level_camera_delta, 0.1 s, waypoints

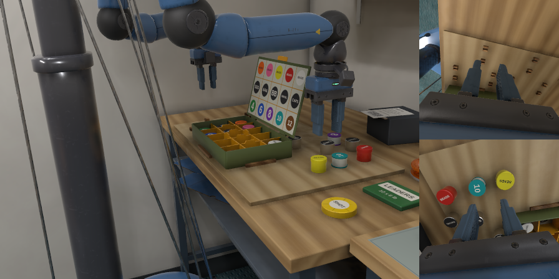R 255 276 889, -1 100 2, -95 0 -30, 40. L -22 240 1341, 0 100 0, 93 0 36, 29. Base. Camera 376, -2 31 95, 100 6 0

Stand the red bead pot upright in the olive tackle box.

R576508508497497501506 L500500499499500500500 B500500500
